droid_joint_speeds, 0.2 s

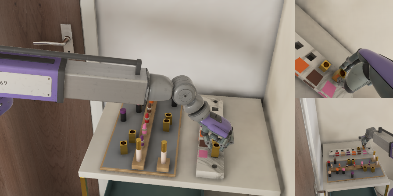R joints -26 81 191 -8 -45 13, 750 337 886, 0 0 -100, 96 29 0, 17, tips 15 32 122, 24 65 123, 6 64 123, -8 29 64, -17 31 57. Torso joints 690. Base. Camera 874 -530 1619, -31 77 -55, 93 37 0

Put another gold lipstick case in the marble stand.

[0.00, -0.03, 0.005, 0.00, 0.03, 0.00, 0.97, 0.000, 0.000, 0.000, 0.000, 0.000, 0.000, 0.002, -0.003, -0.005, 0.000, 0.000, 0.000, 0.000, 0.000, 0.000, 0.000, 0.000, 0.000, 0.00]
